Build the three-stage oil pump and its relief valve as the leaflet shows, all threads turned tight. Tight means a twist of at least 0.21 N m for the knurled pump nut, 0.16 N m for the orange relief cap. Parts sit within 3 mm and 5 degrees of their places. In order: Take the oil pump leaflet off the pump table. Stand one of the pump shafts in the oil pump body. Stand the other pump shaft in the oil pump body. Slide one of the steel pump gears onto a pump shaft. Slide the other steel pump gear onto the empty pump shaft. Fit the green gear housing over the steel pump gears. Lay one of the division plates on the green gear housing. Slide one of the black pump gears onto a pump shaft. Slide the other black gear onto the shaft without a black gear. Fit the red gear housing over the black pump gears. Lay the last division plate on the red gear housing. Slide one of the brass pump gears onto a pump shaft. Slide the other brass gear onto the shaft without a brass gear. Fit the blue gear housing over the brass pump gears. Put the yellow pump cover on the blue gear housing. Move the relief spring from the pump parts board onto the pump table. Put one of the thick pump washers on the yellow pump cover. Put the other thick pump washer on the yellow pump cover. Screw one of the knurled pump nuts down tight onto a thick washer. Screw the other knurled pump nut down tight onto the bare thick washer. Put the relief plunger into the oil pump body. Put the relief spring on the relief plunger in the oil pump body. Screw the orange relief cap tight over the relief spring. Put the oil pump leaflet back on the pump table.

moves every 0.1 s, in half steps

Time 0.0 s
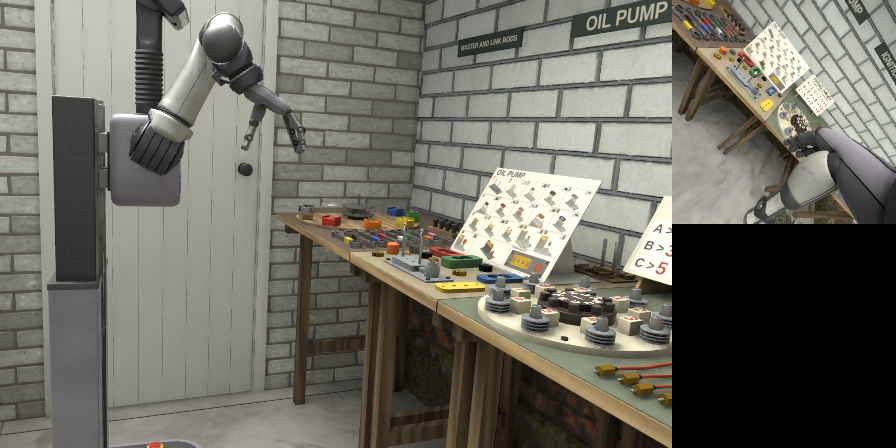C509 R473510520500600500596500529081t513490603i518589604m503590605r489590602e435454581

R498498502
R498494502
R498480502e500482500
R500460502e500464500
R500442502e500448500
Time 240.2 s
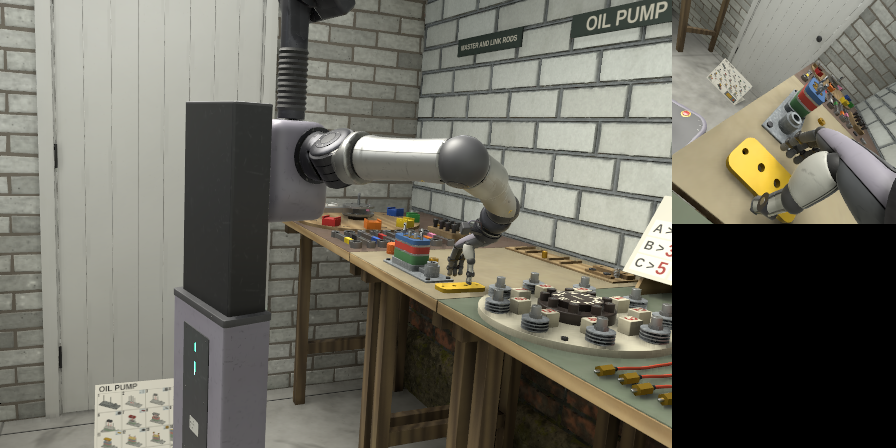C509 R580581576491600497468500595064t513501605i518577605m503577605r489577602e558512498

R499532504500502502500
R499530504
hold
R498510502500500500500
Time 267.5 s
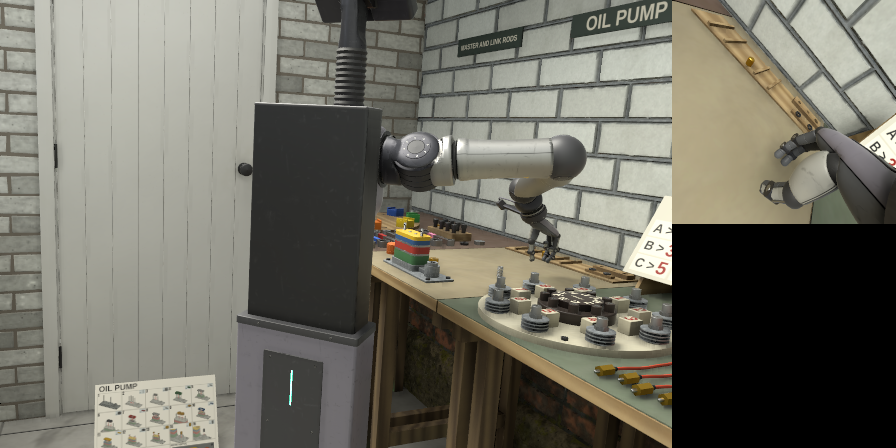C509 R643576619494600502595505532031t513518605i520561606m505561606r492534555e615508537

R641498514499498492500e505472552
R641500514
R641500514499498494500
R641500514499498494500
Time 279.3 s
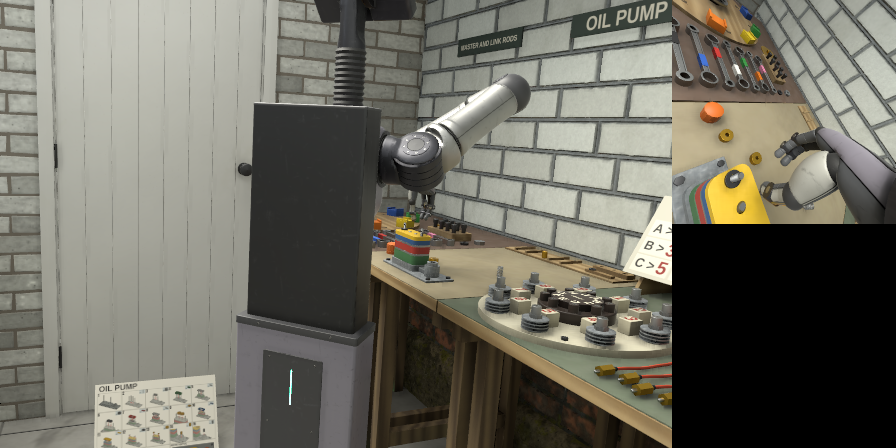C509 R564555636502600501571498570031t513517604i520561605m506560605r492534555e598476578

R641510496500510500500
R644520497500510500500
R643526495500510500500
R644526497500510498500
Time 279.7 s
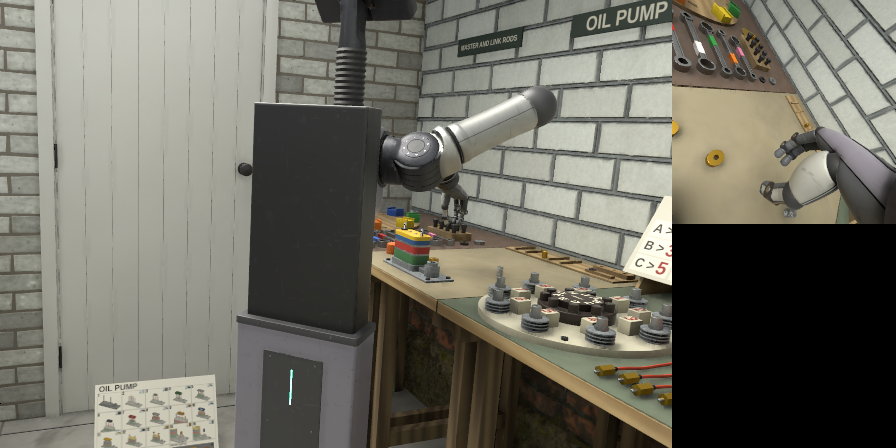C509 R587558635501600501575499567031t513518604i520561605m506560605r492534555e608483564

R643526495500510498500e534558427
R643526495500510498500
R643528495500510500500
R643528495500510500500
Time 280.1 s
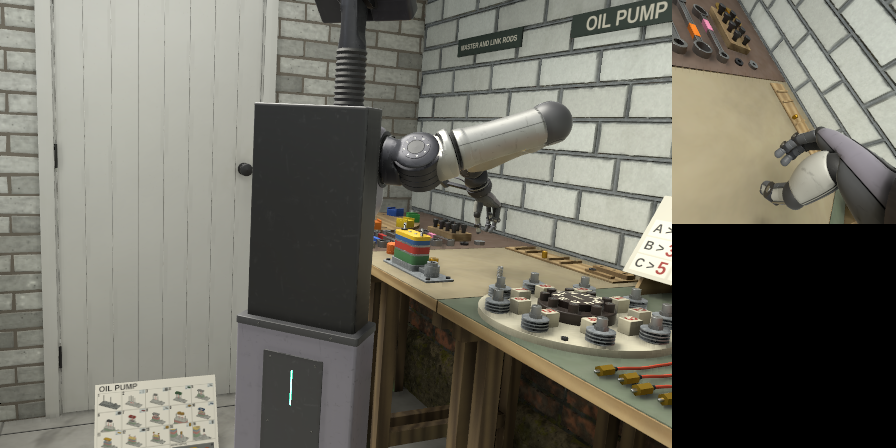C509 R609563635501600501578499563031t513518604i520561605m506560605r492534555e613491553

R644528497500510500500
R644526497500510500500
R644526497500510500500
R645526495500510498500
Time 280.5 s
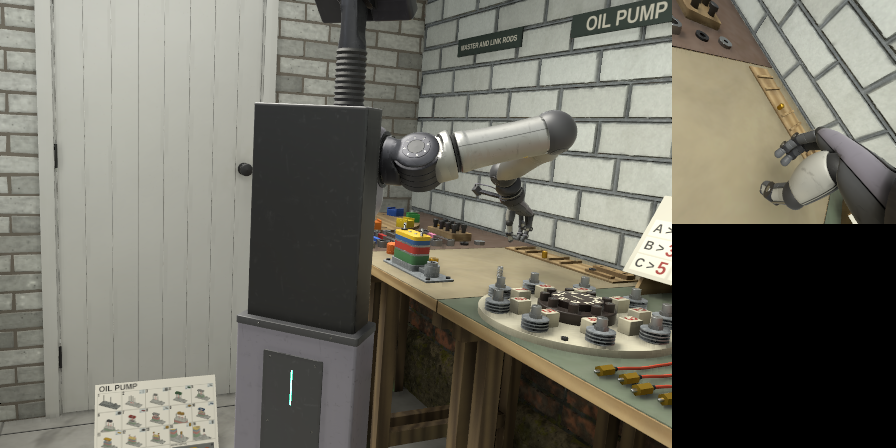C509 R632567635500600501581500559031t513518604i520561605m506560605r492534555e614496550

R646526497500510498500
R645526495500510498500e505518530
R644526497500510500500
R644524497500510500500
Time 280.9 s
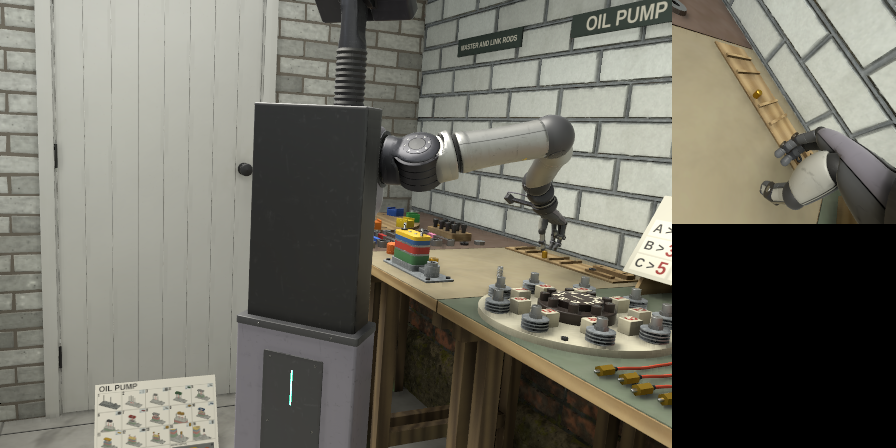C509 R654572634500600500584500554031t513518604i520561605m506560605r492534555e615498553

R644524497502510498500
R640524498502510498500
R626524498502508498500
R607524497502506498500
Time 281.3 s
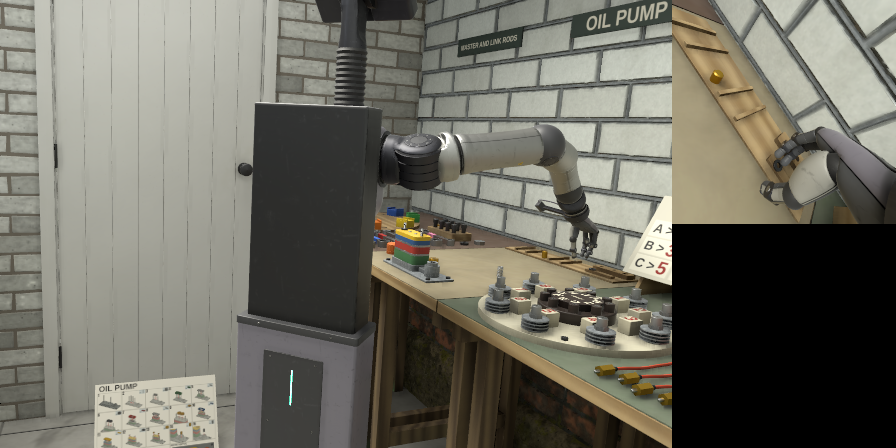C509 R675576634500600500587500550031t513518604i520561605m506560605r492534555e615503564

R575524499
R548522498502504498500
hold
R510506498
